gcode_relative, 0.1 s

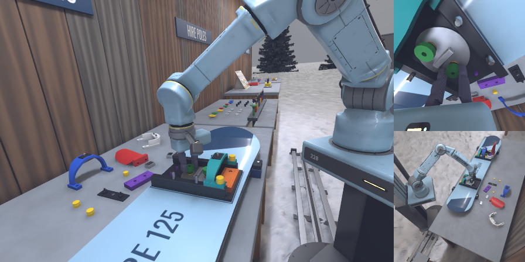R 627 -43 79, -1 -1 -100, 95 33 -1, 23. Base. Camera 715 425 325, -25 -92 -30, -96 28 -7

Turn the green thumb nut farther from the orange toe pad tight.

G91 G1 X0.0 Y0.0 Z0.0 A0.0 B-0.1 C-0.5 S0.0
